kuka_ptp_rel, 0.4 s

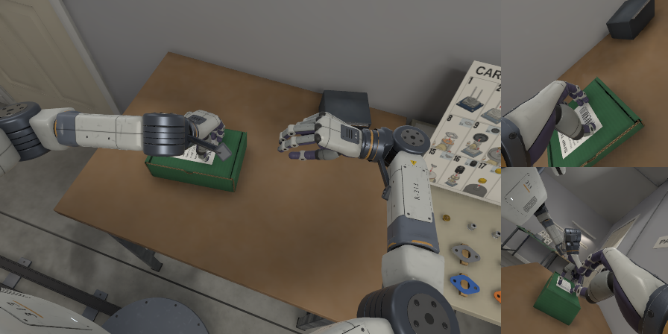R joints 67 51 -71 59 -13 95 82, 544 -248 976, -15 79 -59, -14 58 80, 26, tips 15 26 125, 24 67 125, 6 67 125, -10 40 66, -21 39 59. L joints 66 10 -74 100 29 -97 75, 545 -61 885, 5 0 -100, -100 3 -5, 45, tips 15 -17 124, 23 -77 125, 6 -77 125, -10 -40 66, -22 -39 60. Torso joints 632. Camera 189 -283 1513, 47 16 -87, 34 -94 1

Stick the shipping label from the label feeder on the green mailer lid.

R: PTP_REL {A1 0.03, A2 0.00, A3 0.00, A4 0.05, A5 -0.01, A6 -0.05, A7 0.05}
R: GRIP(26.5)
L: PTP_REL {A1 1.12, A2 1.21, A3 1.32, A4 1.98, A5 1.42, A6 -1.34, A7 -0.74}
L: GRIP(45.3)
